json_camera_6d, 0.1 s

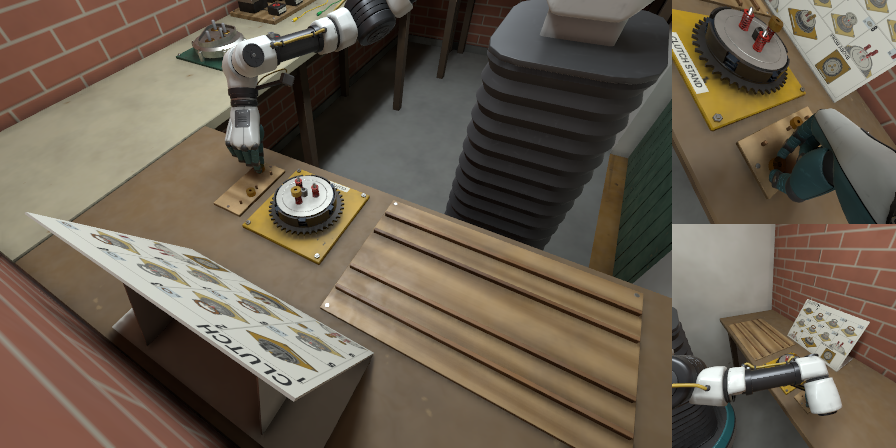R -186 -144 842, 6 65 76, -3 76 -65, 6, tips 15 31 124, 15 61 125, 7 44 66, -10 41 59, -21 40 53. Base. Camera 558, -6 -64 -76
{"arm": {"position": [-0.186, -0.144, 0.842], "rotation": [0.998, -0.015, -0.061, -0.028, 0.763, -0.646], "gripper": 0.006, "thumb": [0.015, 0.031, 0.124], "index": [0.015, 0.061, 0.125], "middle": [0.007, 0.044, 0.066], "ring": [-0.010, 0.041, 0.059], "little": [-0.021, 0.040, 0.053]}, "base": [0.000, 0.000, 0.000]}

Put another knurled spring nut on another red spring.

{"arm": {"position": [-0.186, -0.144, 0.842], "rotation": [0.998, -0.015, -0.061, -0.028, 0.763, -0.646], "gripper": 0.000, "thumb": [0.016, 0.040, 0.122], "index": [0.016, 0.052, 0.122], "middle": [0.007, 0.045, 0.063], "ring": [-0.010, 0.042, 0.056], "little": [-0.021, 0.041, 0.051]}, "base": [0.000, 0.000, 0.000]}
